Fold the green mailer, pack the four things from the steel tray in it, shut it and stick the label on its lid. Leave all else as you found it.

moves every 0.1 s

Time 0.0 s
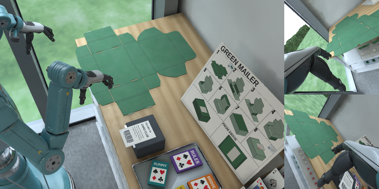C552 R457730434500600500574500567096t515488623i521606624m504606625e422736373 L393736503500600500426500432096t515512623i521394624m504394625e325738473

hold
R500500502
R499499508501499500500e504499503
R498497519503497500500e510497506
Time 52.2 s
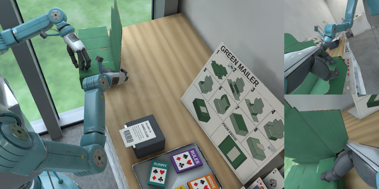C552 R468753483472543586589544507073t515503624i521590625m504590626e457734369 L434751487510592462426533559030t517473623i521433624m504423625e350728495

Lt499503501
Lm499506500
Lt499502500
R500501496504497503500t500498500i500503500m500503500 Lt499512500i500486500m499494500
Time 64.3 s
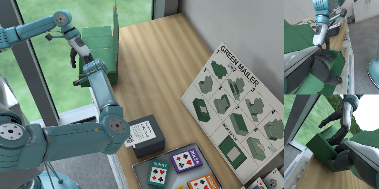C552 R458760474513599507488495599004t515547622i521565624m504566624e476710378 L435755488492596475413506550061t515492625i521416626m504416625e353725497

R501504500 L496471490498497486500t500496500i500503500m500502500
R501503500500499500500 L498474487498496486500t500498500i500502500m500502500
R506502498499496500500 L504485485499494491500i500499500
R512502496499492500500e508490496 L512496482500493495500
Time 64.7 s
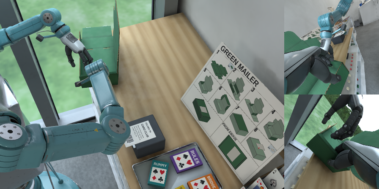C552 R459761474513599507486495599003t515547622i520565624m504566624e477710378 L435746483509596474413520544054t515487625i521419625m504419625e345727496

R517503495500489500500e510488495 L516501480500492497500
R517502495500489500500 L516501481500492498500t500499500i500501500
R516502495499489500500 L515501481500491498500t499500500
R516502496499489500500 L515501481500491498500t500499500
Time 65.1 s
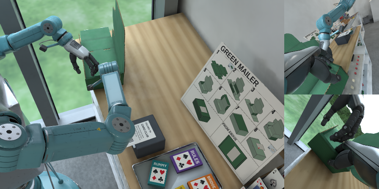C552 R466761472512599509468495595003t516547622i520566625m504565624e480705375 L443747474516596476408524532053t515487625i521419625m504419625e347731491

R517502496500489500500 L515502480500492498500
R515502496500490500500 L515501482500492498500
R510502497500493500500t501523488i500482494 L510500489
hold
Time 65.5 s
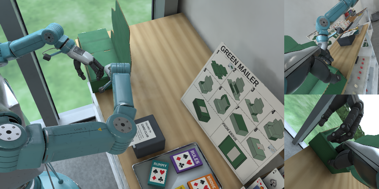C552 R471761471510599511457494590003t516547622i520566625m504565624e482703375 L448747468520595477406526524053t515487625i521419625m504419625e350735486

hold
hold
Rt500520490i500484495m501493498 L497507506500505500500
Rt499514494i500488496m501496498 L495513511500509500500
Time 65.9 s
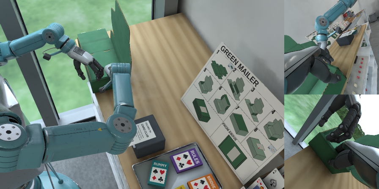C552 R471761471510599511457494590003t516547622i520566625m504565624e482703374 L447749469519595476408526528053t515487625i521419625m504419625e350734487

Rt498510496i501491497m501497499 L496514510500507500500
Rt498507497i501493498m500498499 L499512505m500501500
Rt497505498i500495498 L499511502
R500502500t497503499i500495499
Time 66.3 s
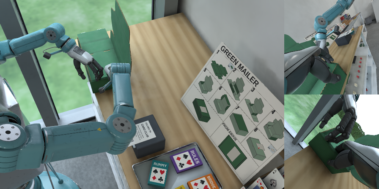C552 R471761471511599511457494590005t515547623i521567625m504566624e482703375 L447750471521595475410528532053t515487625i521419625m505417624e348733488

Rt498503499i500496499m500498499 L499510501m499503502
Rt498502499m500499499
Ri500497499m500499500 Lm498504502
Rt499502499
Rt499505498i500495499 Lm498505502
Rt501514494i500488497m500494498 L499508501
R501501500499500500500t503524487i499481493m501491496 L500506501m498505502
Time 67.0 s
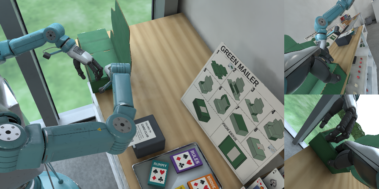C552 R471761471511599511457495590004t515547622i521567625m504565624e482704375 L447750471521595475410529532053t515487625i521419625m505418625e348734488

Rt503524487m501491496 L500505501
Ri499481493m501491496 L499504501m498505501
R500500500t502523488 L499502501
L500501501
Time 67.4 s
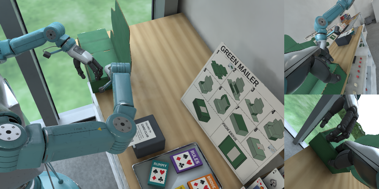C552 R471761471511599510457495590003t515547622i520566624m504565624e482703375 L447749471520595475409527532052t515487625i521419625m503420626e349733489

L500499501
L499498500
L500496500m501500499
R500499500 L500495500m501497499
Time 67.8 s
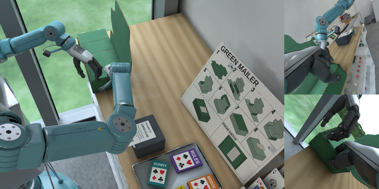C552 R471761471511599510457495590003t515547622i520566624m504565624e482703375 L447748471518595475409526532050t515486625i521419625m503423626e349733489

hold
hold
hold
Rt502521490i500483495m500493498 L500507500
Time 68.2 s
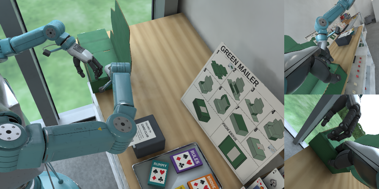C552 R471761471511599510457495590003t515547622i520566624m504565624e482703375 L447748471518595476409526532052t515486625i521419625m504420625e350732489

Rt501514494i501487497m500495499 L500513500
Rt500510496i501490498m500496499 L500514500
R500500500t500508497i500492498m500497499 L500512500
Rt499506498i500494498 L499511500m500499501
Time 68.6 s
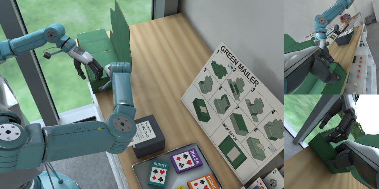C552 R471761471511599510457495590005t515546623i521566625m504565624e482703375 L447751471520595475409528532052t515486625i521419625m504420624e348733488

Rt500505498i500495498m500498499
Rt500505498i500496498 L499510500m500499502
Rt500504498i500497499m500499499 Lm499499503
hold
Rt500503499
Rt501506498i500495499m500498499 Lm499499503
Rt502515494i499488497m500494498 L499508499
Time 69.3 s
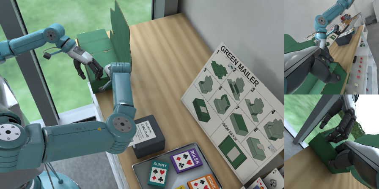C552 R471761471511599510457495590006t515546623i521567624m504566624e482703375 L447751471521595475410529532052t515486625i521419625m505420624e348733488

Rt503526487i499481494m500491497 L499506499m498498503
L500505499
R500499500m501491497 L500503500m498498503
Ri500481493 L500502500
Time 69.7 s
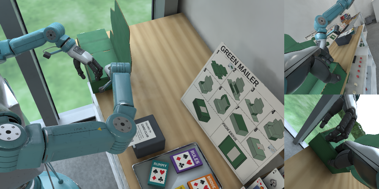C552 R471761471511599510457495590003t515547623i521566625m504565624e482703375 L447750471520595475409527532052t515486625i521419625m504420626e348733489

L500500500
Rt503525487 L500499500
R500499500 L500498500m500497500
L500496500
